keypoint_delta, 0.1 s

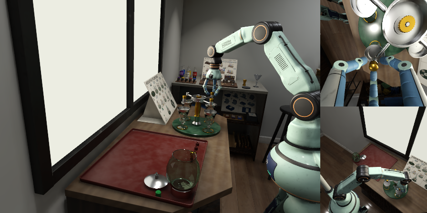R 342 349 1400, 3 100 -4, -59 5 81, 35, tips 0 -25 146, 22 13 146, -22 13 146. Base. Camera 562, 1 31 95, 100 -4 0

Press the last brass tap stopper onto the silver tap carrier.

R500500500503500496497500504t500499500i501500500m498501501 B500500500
